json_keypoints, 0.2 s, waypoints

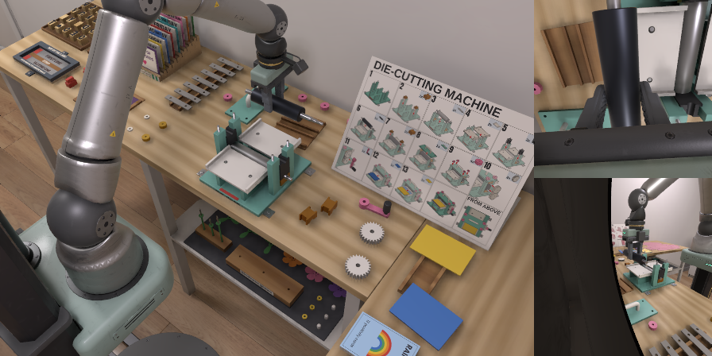R 595 13 156, 0 0 -100, -100 -4 0, 37. Camera -168 -634 981, 50 45 -74, 63 -78 -5
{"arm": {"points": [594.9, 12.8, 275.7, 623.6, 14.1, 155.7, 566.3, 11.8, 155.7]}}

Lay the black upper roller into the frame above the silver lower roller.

{"arm": {"points": [541.7, 8.6, 310.7, 566.4, 9.3, 190.7, 517.1, 8.2, 190.7]}}
